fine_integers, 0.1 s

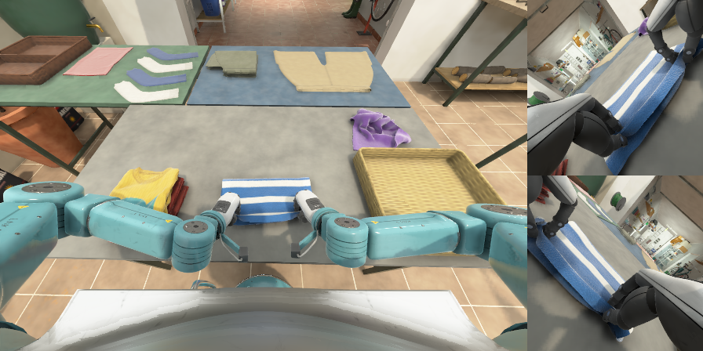R 352 -108 827, 14 3 -99, 98 17 14, 4, tips 16 36 125, 21 54 126, 5 57 125. L 344 86 827, 13 -2 -99, -98 17 -14, 1, tips 16 -35 124, 21 -51 126, 3 -52 124. Base. Head 0 56. Camera 147 0 1330, 56 0 -83, 0 -100 0
35204,-10815,82669,19604,23387,1678,411,1606,3647,12490,2100,5442,12560,495,5674,12450,34437,8623,82700,-19614,23339,-1572,121,1597,-3544,12407,2119,-5106,12564,336,-5224,12357,0,0,0,13,9793

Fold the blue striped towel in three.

35600,-10823,84086,19727,23544,1262,0,2065,7534,10433,1888,2881,11238,493,4623,11944,34909,8612,84118,-19735,23483,-1270,0,1993,-7356,10502,1828,-2538,11177,453,-4241,11863,0,0,-1,30,9767
